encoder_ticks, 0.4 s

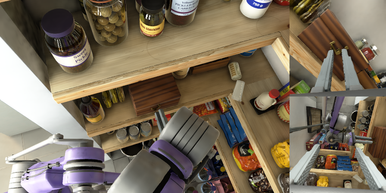R joints -33 28 39 -4 84 33, 406 77 357, 0 0 -100, 0 100 0, 80. L joints -14 39 139 -89 103 -24, 463 284 59, 1 100 -3, 53 2 85, 18. Torso joints 298. Camera 316 17 952, 12 37 -92, 95 -30 0
1670,2368,2494,2004,3005,2429,80,1884,2486,3630,1041,3224,1771,18,298

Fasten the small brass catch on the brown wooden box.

1669,2368,2495,2004,3005,2429,80,1886,2508,3653,1027,3230,1980,18,298
